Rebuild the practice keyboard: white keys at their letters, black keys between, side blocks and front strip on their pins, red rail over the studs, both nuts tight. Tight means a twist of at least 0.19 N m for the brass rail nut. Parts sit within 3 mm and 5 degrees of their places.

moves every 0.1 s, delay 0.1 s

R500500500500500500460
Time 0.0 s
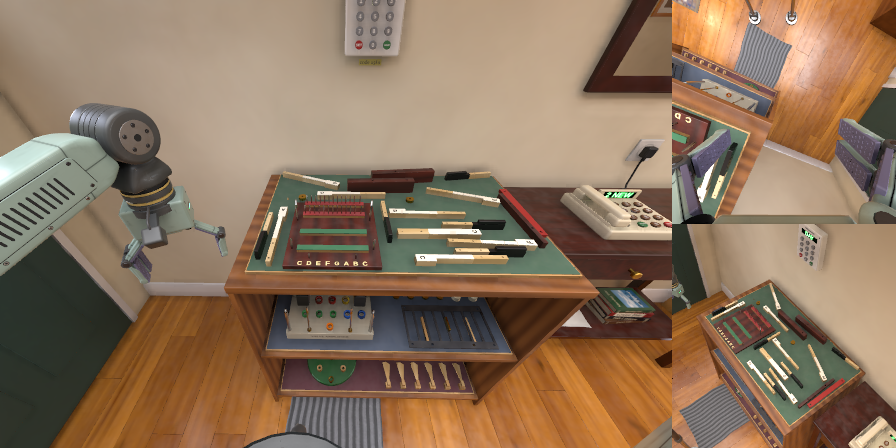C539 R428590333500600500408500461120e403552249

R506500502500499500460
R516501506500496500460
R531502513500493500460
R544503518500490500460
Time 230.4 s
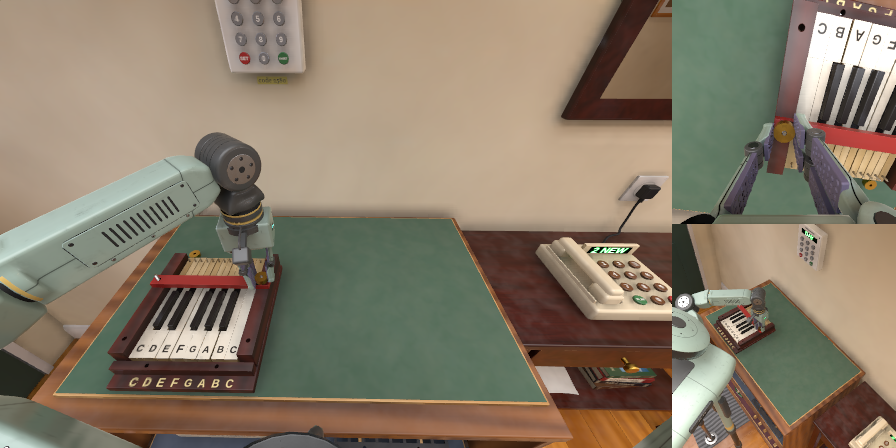C539 R460601335500600500400500506024e404556265

R500500500500551500500
R500500500500533500500
hold
R500500500500502500500
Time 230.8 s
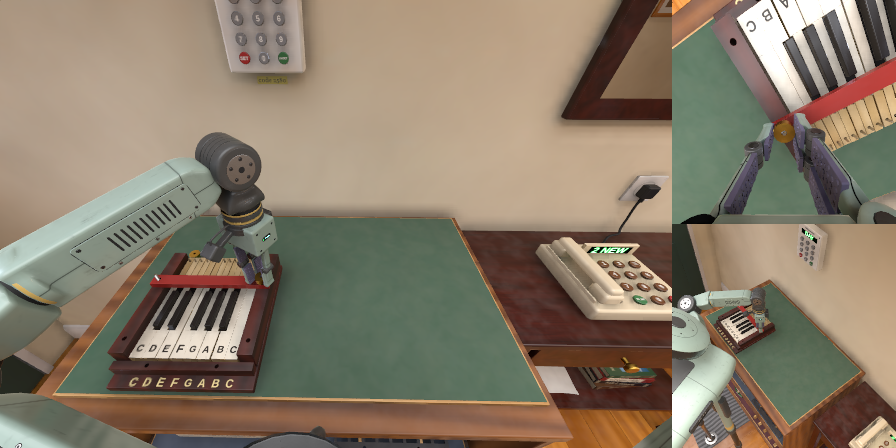C539 R460601335500600500415500553024e404561267

hold
hold
R500500500500500500515
R500500500500500499507
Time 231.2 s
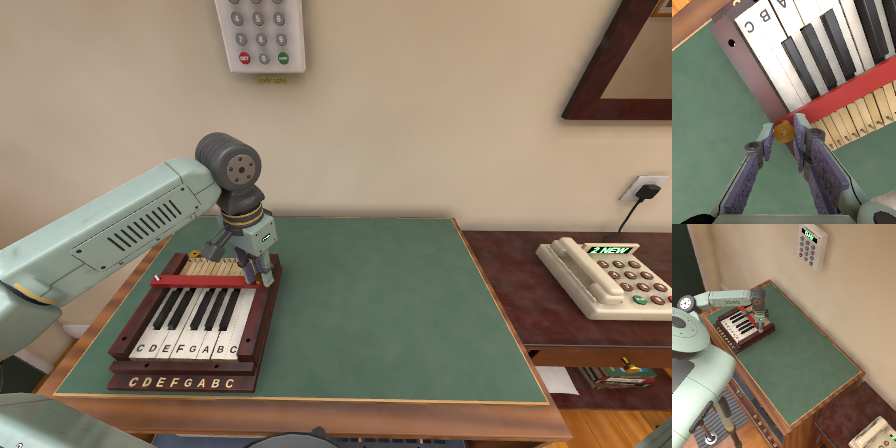C539 R460601335500600500415500553025e404561267

hold
hold
R500500500500496501500
R500500500500478501500
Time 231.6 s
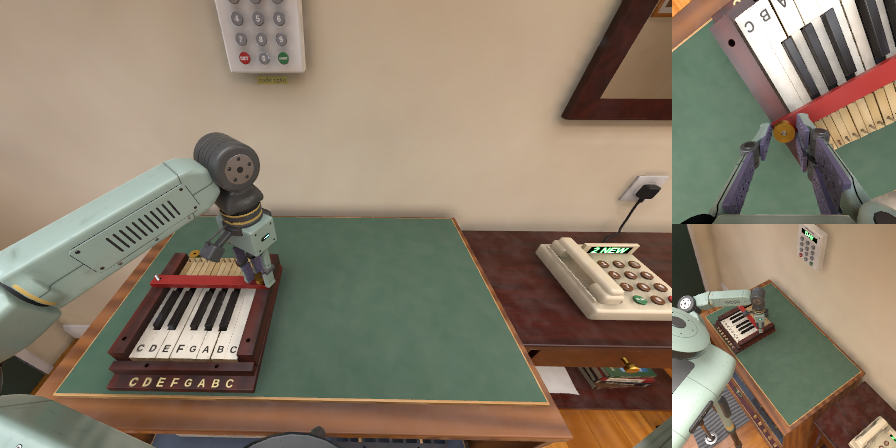C539 R460601335501600500415501553031e404562267

R500500500500459500500
R500500500500449500500e503479492
R500500500500448500500
R500500500500448500500
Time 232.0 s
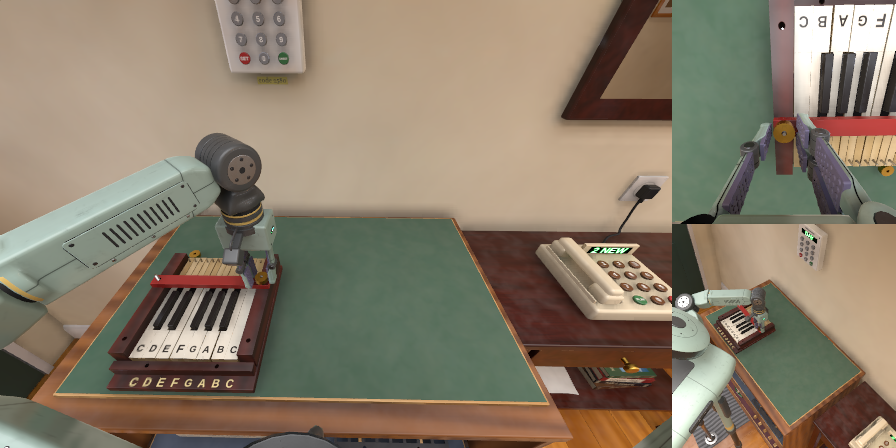C539 R460601335500600500401500484031e405553264

R500500500500449500500
R500500501500448500500
R500500501500448499500e503492497
R500500500500448499500e501498498
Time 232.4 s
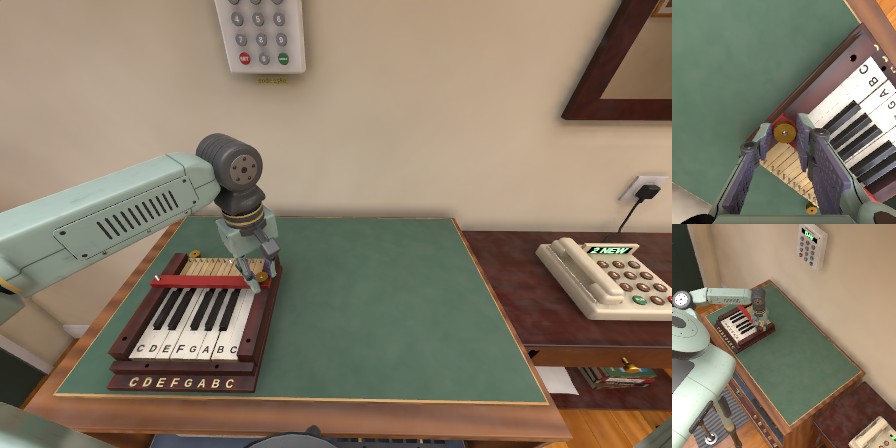C539 R460601335500600500441500419031e407546262

R499500500500448500500e499502500
R499499500500448500500e500499499
R500500500500449500500e499502500
R500500500499449500500e500500500
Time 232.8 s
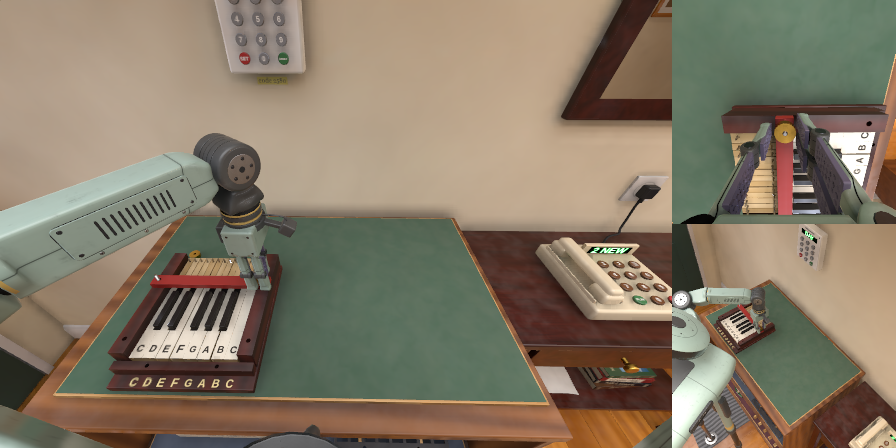C539 R459601335500600500514500401031e407547262

R500500500500447500500e500502501
R500500500500447500500e501498499
R500500499500448500500e500501500
R499500499499449500500e500499499
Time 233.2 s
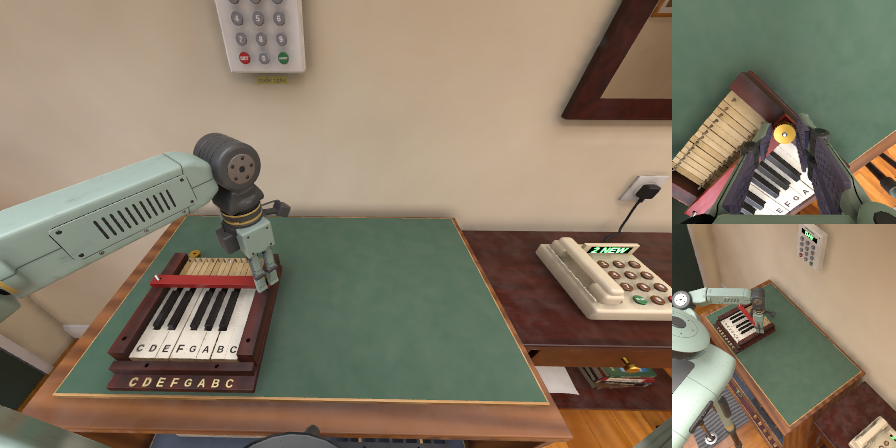C539 R460601335501600500575500433031e407546262

R500500500500449500500e500501501
R500500500500448500500e501498500
R500500500500452500500e499503501
R500500500500470500500
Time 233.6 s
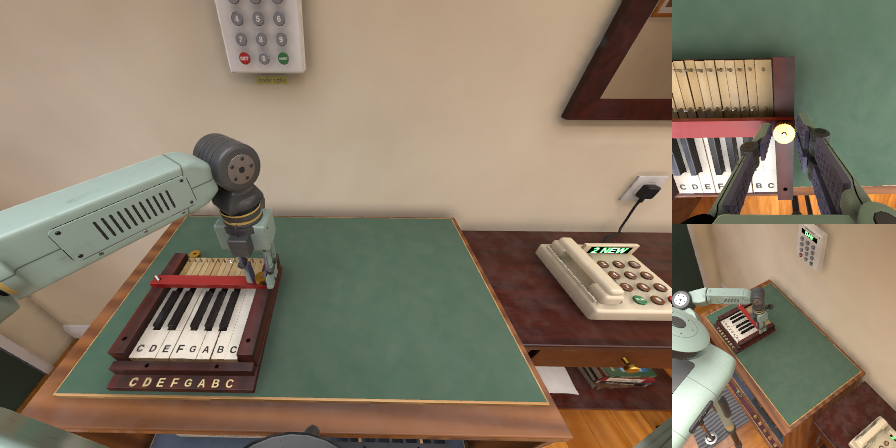C539 R459601335500600500599499512031e407547262

hold
hold
hold
R500500500499500500469
hold
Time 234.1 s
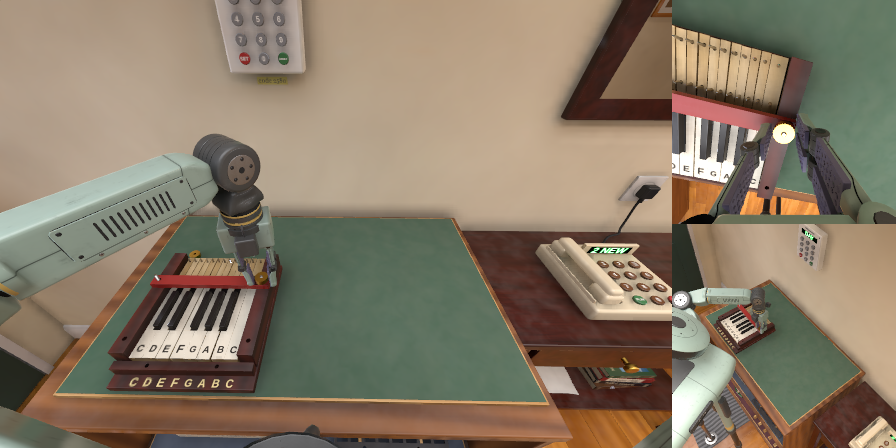C539 R459601335501600500598499522031e407547262

hold
hold
R500500500
hold
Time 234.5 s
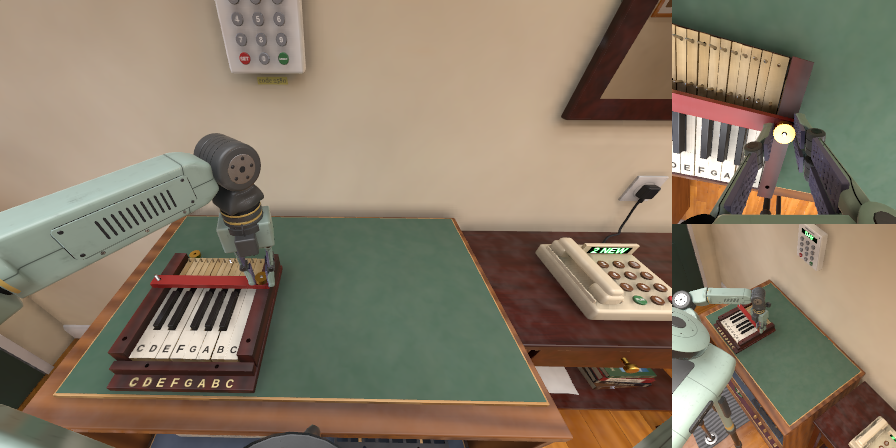C539 R459601335501600499598500522024e407547262

R500500500501512500500
R500500500501532500500
R500500500500546500500
R500500500500551500500
